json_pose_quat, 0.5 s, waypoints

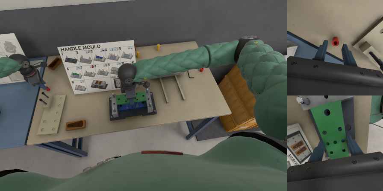R 520 1 967, 0 0 -100, -100 -1 0, 58. L 728 543 902, 0 0 -100, -93 -36 0, 38. Base. Head -9 60. Camera 131 -5 1655, 49 -8 -87, -15 -99 0
{"right": {"position": [0.520, 0.001, 0.967], "rotation": [0.000, 0.710, -0.704, 0.000], "gripper": 0.058}, "left": {"position": [0.728, 0.543, 0.902], "rotation": [0.000, -0.826, 0.564, -0.002], "gripper": 0.038}, "base": [0.000, 0.000, 0.000], "head": [-0.154, 1.041]}

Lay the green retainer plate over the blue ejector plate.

{"right": {"position": [0.520, 0.001, 0.921], "gripper": 0.048}, "left": {"position": [0.728, 0.543, 0.870], "rotation": [-0.002, -0.826, 0.564, 0.002]}, "head": [-0.153, 1.040]}
